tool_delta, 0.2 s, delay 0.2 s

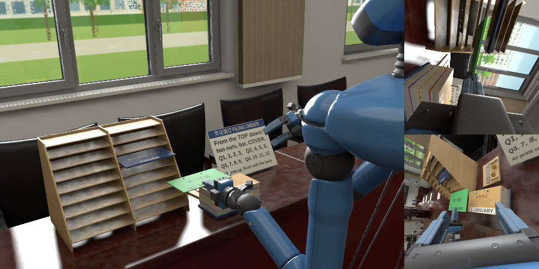R 250 478 1472, -86 51 0, 42 69 59, 94. L -2 597 1313, -57 2 82, -1 -100 2, 2. Base. Camera 1509, -1 30 95, 100 3 0

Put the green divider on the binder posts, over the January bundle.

L399498503498497500498 B500500500
